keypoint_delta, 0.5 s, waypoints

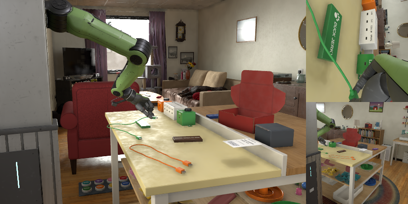R -10 307 1390, 62 71 -32, 44 2 90, 5, tips 14 32 125, 16 60 126, 7 45 63, -10 43 56. Base. Camera 387, 0 17 99, 100 1 0

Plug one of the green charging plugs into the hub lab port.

R483482580525505586499507581t502516495i502485495m500500500r500500500 B500500500
